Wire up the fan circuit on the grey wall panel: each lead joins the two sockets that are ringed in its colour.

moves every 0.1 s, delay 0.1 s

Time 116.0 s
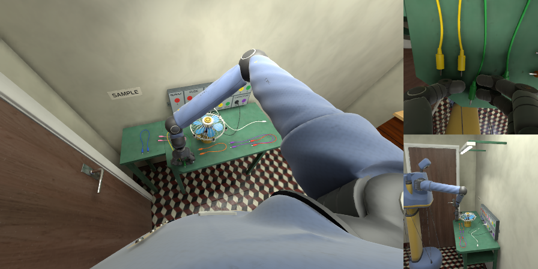C553 R472711347502600496596500529020t500478658i515520659m485521660e554566386 E488553

Rt500504500i500496500m500495499
Rt500504500i500495501m500495500
Rm500495500
Rt500503500i500496501m500495500
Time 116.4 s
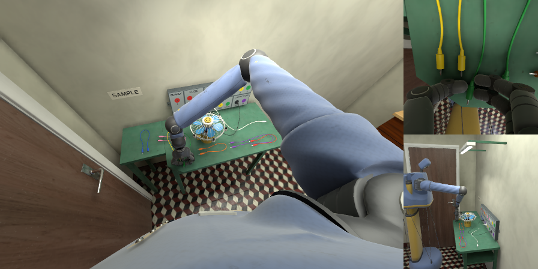C553 R472711347501600496596500529010t500483658i515515659m485515660e554566386 E488553

Rt500498500i500495500m500500499
Ri500495500m500501499
Ri500495500
Ri500495500
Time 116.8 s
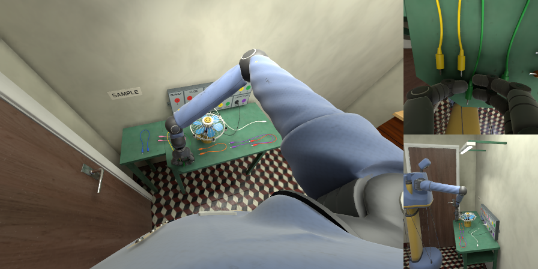C553 R472711347501600496596500529008t500482659i515510660m485514660e554566386 E488553

Ri500495500
Ri500495500
Ri500495500
Rt500503499i500499499m500498499
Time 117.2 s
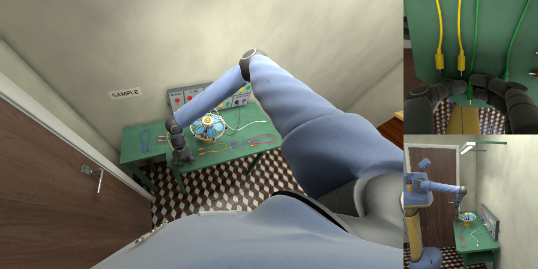C553 R472711347501600496596500529007t500481659i515506660m485515660e554566386 E488553

Rt500508496i500496497m500494497
Rt500513493i500492495m500490495
Rt500513493i500491495m500489495
Rt500512494
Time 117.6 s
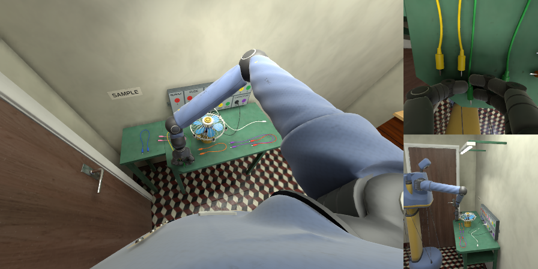C553 R472711347501600496596500529003t500485657i515506659m485515660e554566386 E488553

Ri500491495
Rm500488494
Ri500490495
Rt500511494
hold
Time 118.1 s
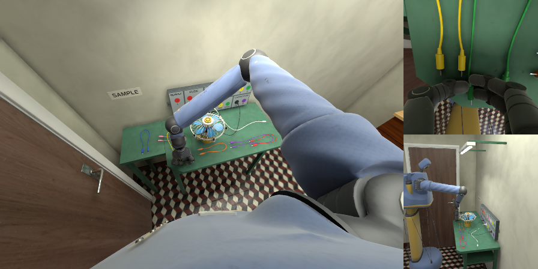C553 R472711347501600496596500529002t500485657i515505659m485515660e554566386 E488553

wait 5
Rt500510495i500492496m500489495
Rt500503498i500502498m500496497
Rt500495501i500512500m500504499
Rt500492502i500515501m500506500
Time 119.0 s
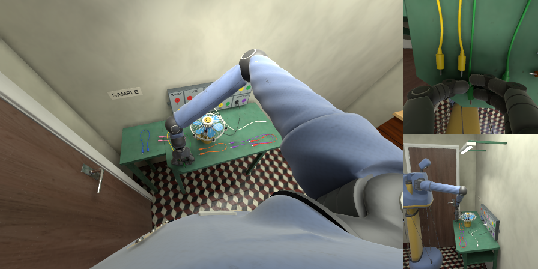C553 R472711347501600496596500529004t500485657i515508659m485515660e554566386 E488553

Rt500492502i500514501m500506500
hold
Ri500506501
Rt500497501
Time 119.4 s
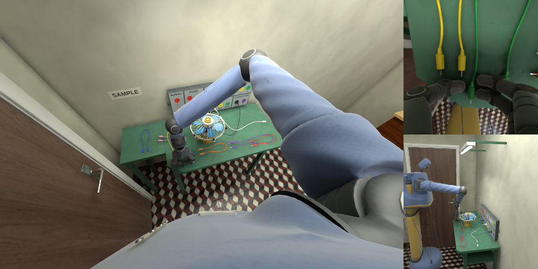C553 R472711347501600496596500529021t500478658i515522659m485521660e554566386 E488553

Rt500498501
Ri500502502
R499497499m500499500
R499490499t500501500i500501501
R499485499t500504498i500498499m500497499
R500484499t500506497i500496498m500496498
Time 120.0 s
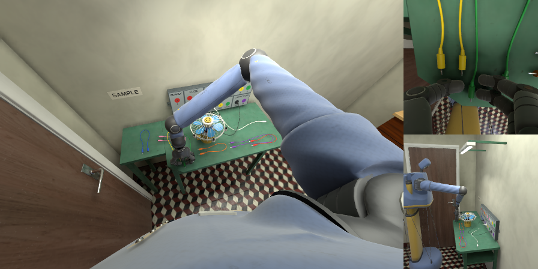C553 R472708346501600496596500529023t500477659i515523661m485521660e555563386 E488553

R500487498t500500501i500498500m500501500
R499491498m500502501
R499495499t500497501
Rt500499500
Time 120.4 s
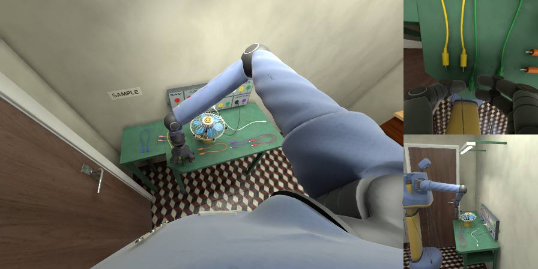C553 R472704346501600496596500530020t500478659i515521660m485520660e555561386 E488553

hold
hold
R499504500501500495500
R498510500502499491500
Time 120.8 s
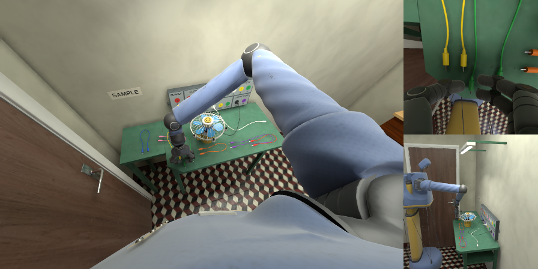C553 R472704347502600496596499529021t500477659i515521660m485521660e555561386 E488553

R496513499502499492500
R498513499
R499509498500500502500
R498505498499500507500
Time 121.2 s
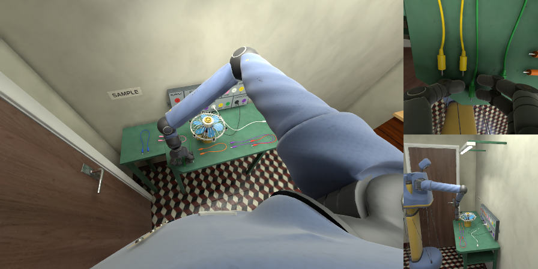C553 R472710347510600498595492530021t500477659i515521660m485521660e547564385 E488553

R498502498498500507500
R498500499499500505500
R497500498500500503500
hold
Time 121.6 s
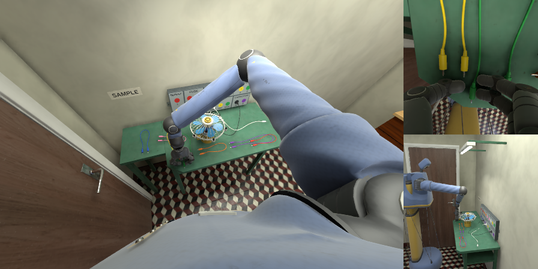C553 R470710346502600496595499530021t500478658i515521660m485521660e551566385 E488553

hold
hold
Rt500504500i500496500m500496500
Rt500505500i500495500m500495500
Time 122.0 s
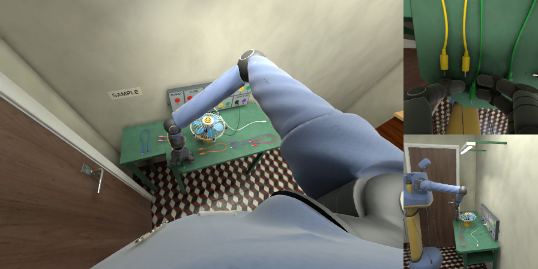C553 R470711346501600496595500530019t500478658i515520660m485520660e553566385 E488553

Rt500505500m500495500
Rt500503500i500496501m500495500
Rt500503500i500496501m500495500
Rt500503500i500496500m500495500
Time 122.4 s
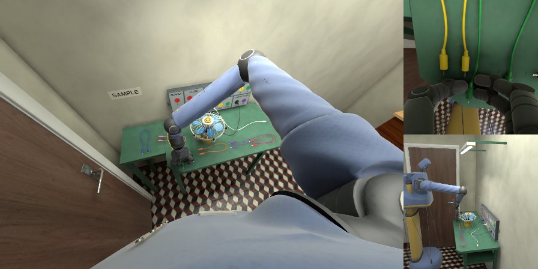C553 R470711346501600496595500530010t500483659i515515660m485515660e553566385 E488553

Rt500499500i500495500m500500499
Ri500495500m500501500
Ri500495500
Ri500495500
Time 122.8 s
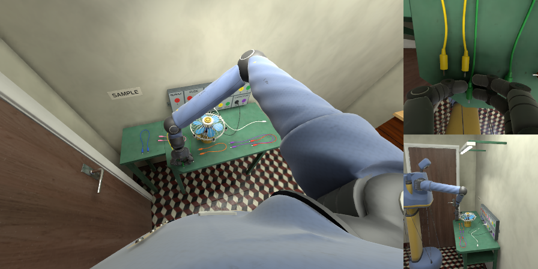C553 R470711346501600496595500530008t500482659i515510660m485514660e553566385 E488553

Ri500495500
Ri500495500
Ri500495500
Rt500503499i500499499m500497499
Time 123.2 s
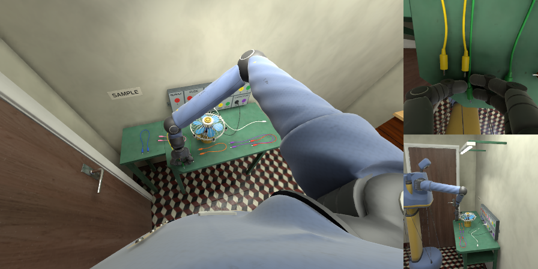C553 R470710346501600496595500530006t500482659i515506660m485514661e553566386 E488553

Rt500509496i500496497m500493497
Rt500513493i500492494m500489494
hold
Rt500507496i500495497m500492496
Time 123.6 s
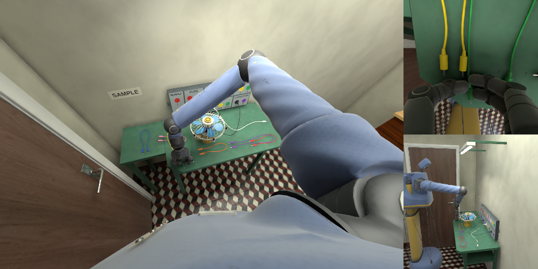C553 R470711346501600496595500530001t500485657i515505659m485513660e553566385 E488553

Rt500505498i500497499m500494498
hold
hold
R500500499t500507497i500495498m500492497
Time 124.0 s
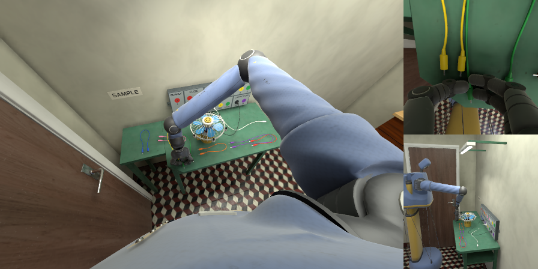C553 R470711346501600496595500530002t500485658i515505659m485514661e553566385 E488553

Rt500508496i500494497m500491496
Rt500510495i500493496m500490495
Rt500511494i500492495m500489494
Rt500512494i500491495m500488494
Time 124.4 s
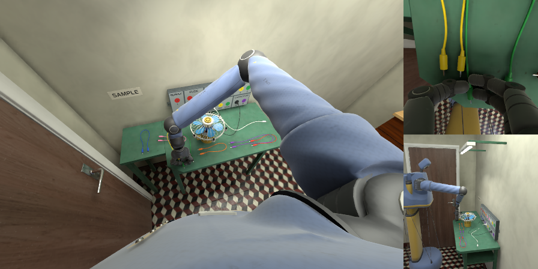C553 R470711346501600496595500530001t500486658i515504659m485513660e553566386 E488553

Rt500512493i500491494
hold
Rt500512493
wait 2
R499489499
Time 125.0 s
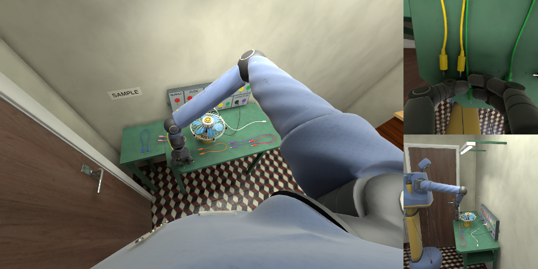C553 R470711346501600496595500530000t500486658i515504659m485513660e553566385 E488553

R499476499500501500500
R500461502500508500500t500511494i500492495e511472503
R501452506500517500500t500509496i500494497m500490496
R502450511500528500500t500509495i500493496m500490495
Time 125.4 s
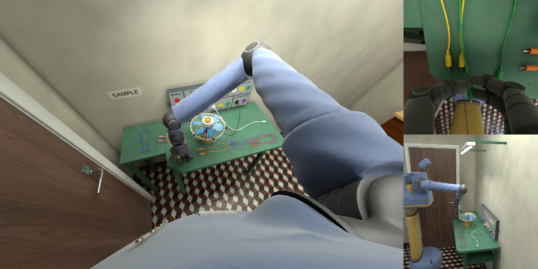C553 R471696348500600496598500518000t500486658i515504659m485514661e557556386 E488553

R504453514500537500500t500511494i500492495m500488494
R504455516500542500500t500512493i500491494m500487493
R503455516500542499500t500513493i500490494m500486493
R503455516500542499500
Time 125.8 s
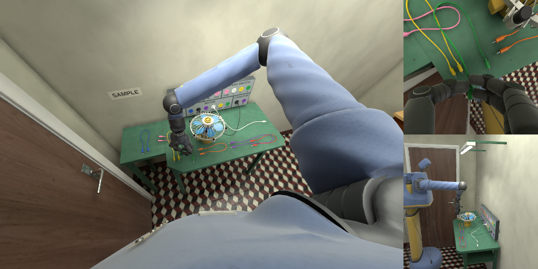C553 R472679354498600497595501468000t500486658i515504659m485514661e566550386 E488553

R502455515500542499500e516475497
R503455516500542499500e517473497
R503454516500542499500e516475496
R503453515500542499500
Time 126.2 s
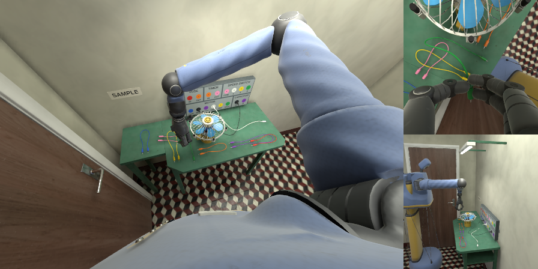C553 R473660361497600498559500419000t500486658i515504660m485513661e573539385 E488553

R503451514500542499500
R503447514500542499500
R503446513500542499500e513473494
R502442512500542499500e510470493
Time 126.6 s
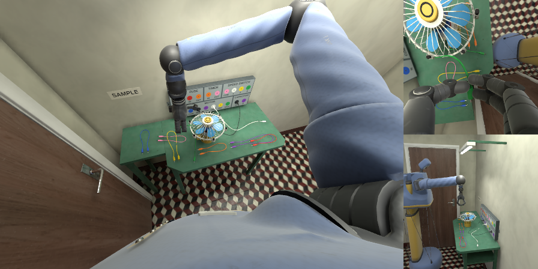C553 R475639368497600500500500400000t500486658i515504660m485513661e580528383 E488553

R501437511500542500500e510467491
R501431510500542500500e510464489
R501427509500541500500e508462488
R501425507500540500500e506454484
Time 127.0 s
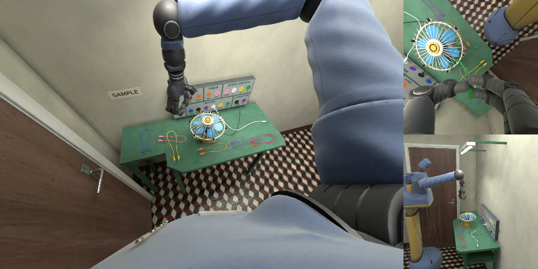C553 R476607374497600502436500423000t500486658i515504660m485513661e585509378 E488553

R500427506500538500500e504445479
R500434504500533500500e502446477
R499444503501528500500e500452478
R499458502501521500500e499460480
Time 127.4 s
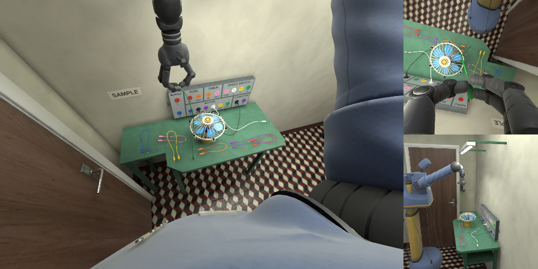C553 R477582376498600504409499459000t500486658i515504660m485513661e586492371 E488553

R500470501500515500500e499466481
R502481496500509500500t500512493i500491495m500487493e502471482
R505489492500505499500t500509495i500493496m500489494e504476483
R503494493e504487490
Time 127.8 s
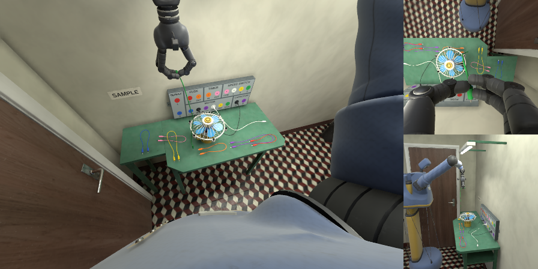C553 R478571376499600505402500478000t500486658i515504660m485513661e587476362 E488553

R500497496500501500500e503497497
hold
R499499499
hold
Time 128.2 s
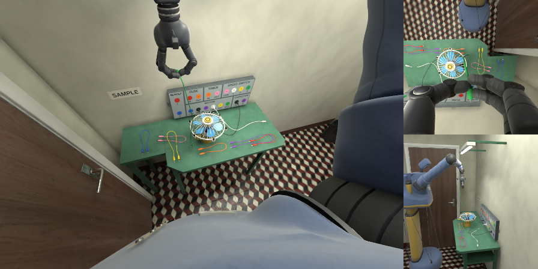C553 R478570375499600505402500480000t500486658i515504660m485513661e587471360 E488553

hold
R498498497
R498498497
hold
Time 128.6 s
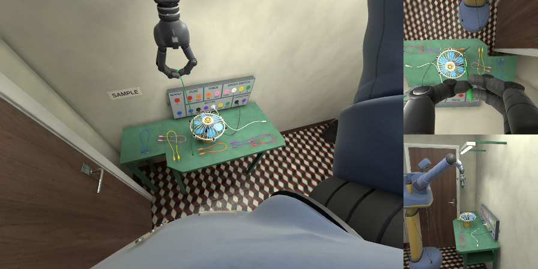C553 R478570375499600505402500480000t500486658i515504660m485513661e587471359 E488553

R499499498
hold
hold
R506499491e509493493
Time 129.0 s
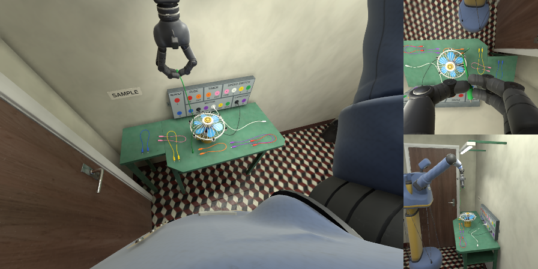C553 R478570375499600505402500480000t500486658i515504660m485513661e587471359 E488553

R514499483e516484484
R524498481t500510494e524477476
R531498484t500511494i500492495m500488494e528475471
R535498489t500513493i500491494m500487493e532480471
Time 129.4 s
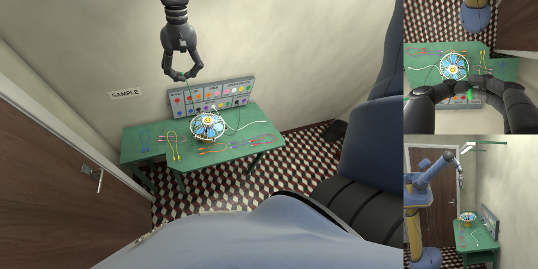C553 R486570369499600505402500480000t500486658i515504660m485513661e593465353 E488553

R538499493t500513492i500490494m500486493e537494478
R541499496e542505484
R545499498t500510494i500493495m500488494e545510486
R549499500t500509495i500493496m500489494e547512484
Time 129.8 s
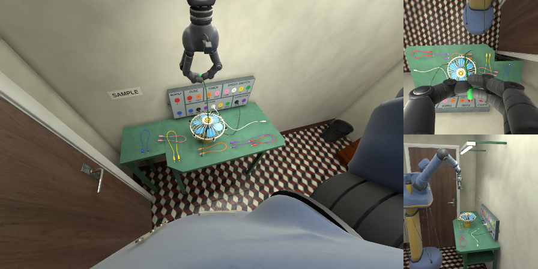C553 R503570368499600505402500480000t500486658i515503660m485513662e608460343 E488553

R552498504t500511494m500488494e548514482
R554498511t500512493i500491495m500487493e547517481
R555498518t500513492i500490494m500486492e544519482
R555499527e540520484
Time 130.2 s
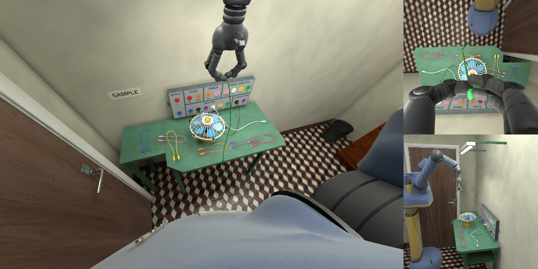C553 R526570372498600505402499480000t500486659i515503660m485513662e628466335 E488553

R554499535e532516485
R552499542e521503482
R550498547e514501487
R548497552e508505496
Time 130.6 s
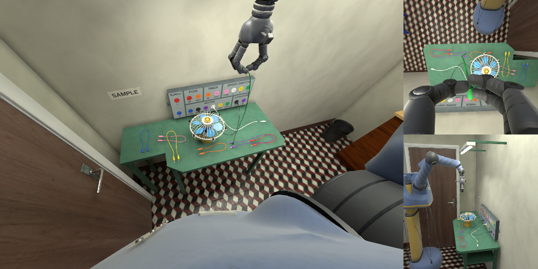C553 R549570388498600504402498480000t500486659i515503660m485513661e642472328 E488553

R546499557e503508504
R543499561e496506510
R540498563e489504516
R537498563e483503520
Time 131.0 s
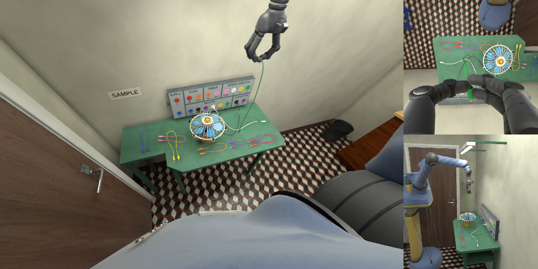C553 R570571417498600503402498480000t500486659i515503660m485513661e642474330 E488553

R535498562e479503523
R533498559e476503525
R530497555e474504526
R527497550e474507527
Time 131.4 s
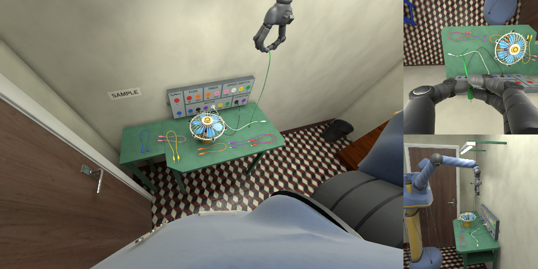C553 R584571442498600503402498480000t500486659i515503660m485513661e633475339 E488553

R524497545e475512528
R521497540
R518498536
R515497532
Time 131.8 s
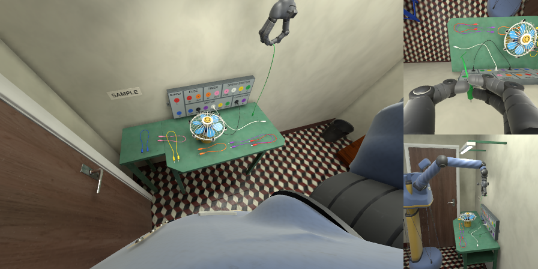C553 R593570458498600503402499480000t500486659i515503660m485513661e625477346 E488553

R513497528
R510497522
R508500517t500512493i500491495m500487493
R506509511t500513492i500491494
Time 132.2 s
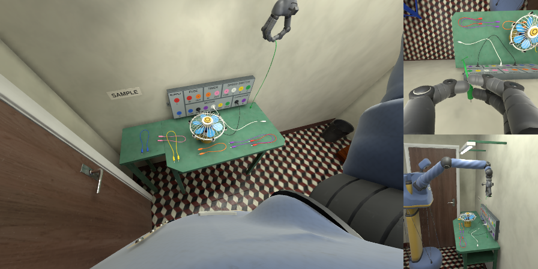C553 R599570469498600504402499480000t500486659i515503660m485513661e616480353 E488553

R504519507t500510494i500493495m500489494
R502528504i500493496
R501531501
R500530499e504517508
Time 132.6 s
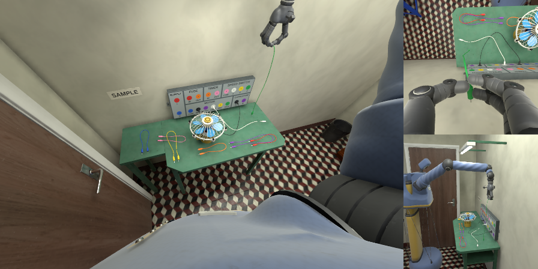C553 R601582473499600504402500480000t500486659i515503660m485513662e616487358 E488553

R498524498i500493495m500488494
R497513498
Rm500489494
hold
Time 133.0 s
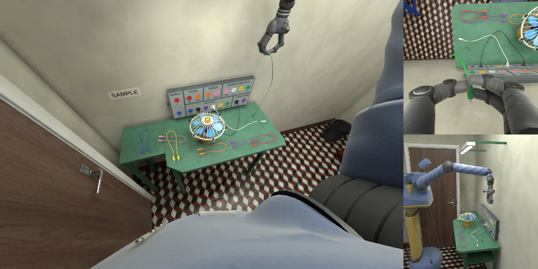C553 R601589473499600504402500480000t500486659i515503660m485513662e617490358 E488553

hold
hold
hold
R493506494
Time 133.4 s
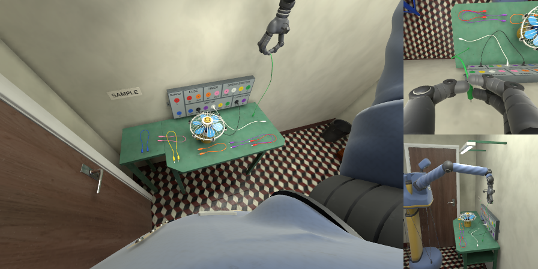C553 R601589473499600505402500480000t500486659i515503660m485513662e618490358 E488553

R485515489
R477525484e510517504
R471532481e514524504
R465540478e514526504
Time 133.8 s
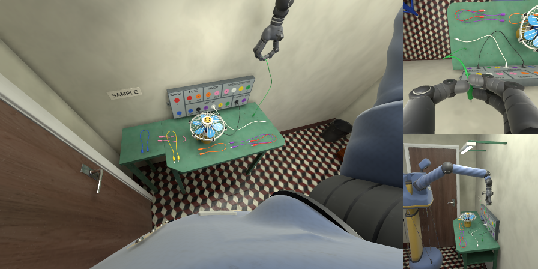C553 R592600468499600505402500480000t500486659i515503660m485513662e623495358 E488553

R461545475
R460546475t500511494i500492495m500488494
R460548475t500512493i500491495m500487493e508535509
R462550477501500501500t500514492i500490494m500486492e507538510
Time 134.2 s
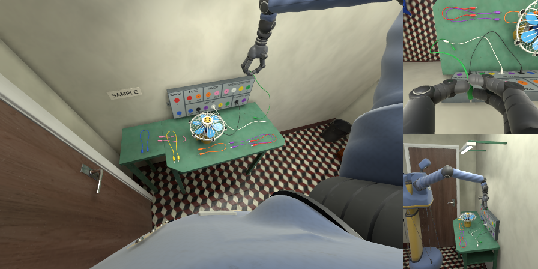C553 R576620458500600505402501480000t500486659i515503660m485513662e628505360 E488553

R466553481e502535511
R473556491501500501500e494533514
R480560500502500502500e490535516
R487563506e487538517
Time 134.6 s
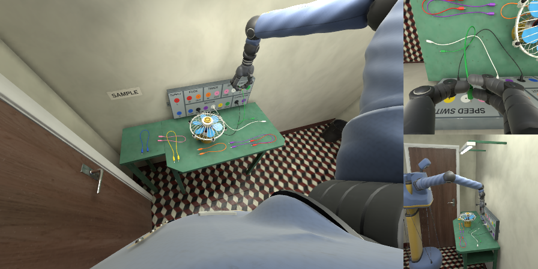C553 R564645454499600506402500480000t500486659i515503660m485513662e626519365 E488553

R491563511502500501500e484538517
R494563513503500501500e484540516
R495562513503499501500
R497556513503499501500e489550511
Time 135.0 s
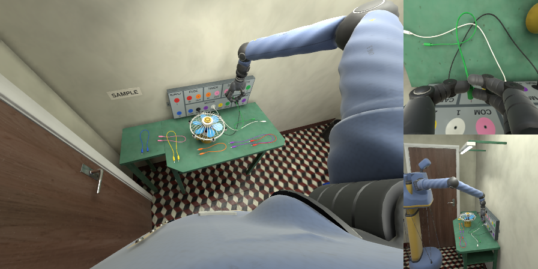C553 R561673459498600508402499479000t500487659i515503660m485513662e619535371 E488553

R497548511503500501500e490547508
R498536508
R498525506503500500500
R499514504
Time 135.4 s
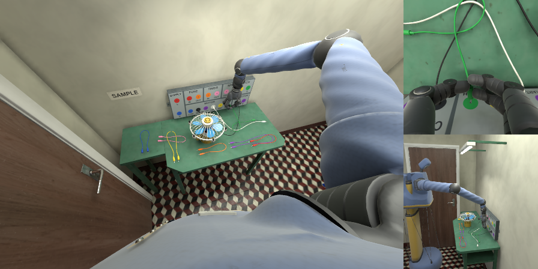C553 R560691463497599510402499479000t500487659i515503660m485513662e615549374 E488553

R500508502t500512493i500491494m500487493
R500502500t500511494i500492495m500488494
Rt500510494i500493495m500489494
hold
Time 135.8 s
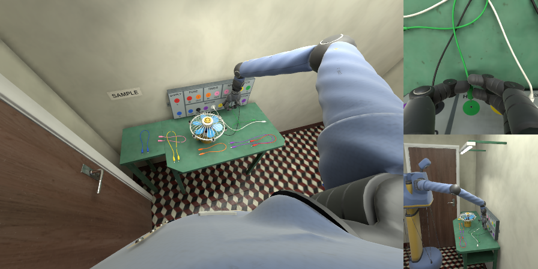C553 R560693464497599511402499479000t500486659i515503660m485513662e615551374 E488553

R499498499
hold
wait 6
R498498504501502500500
R496498508501503501500
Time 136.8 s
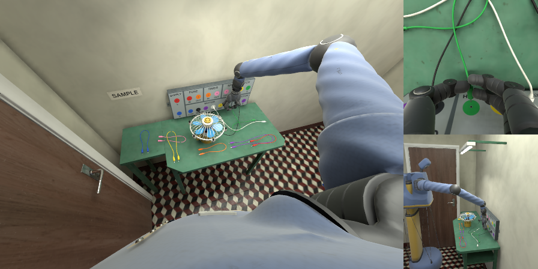C553 R560693465497599512402499481000t500486659i515504660m485514662e614551375 E488553

R496498507501502501500
R497499505501502500500
R497499503
R498500503
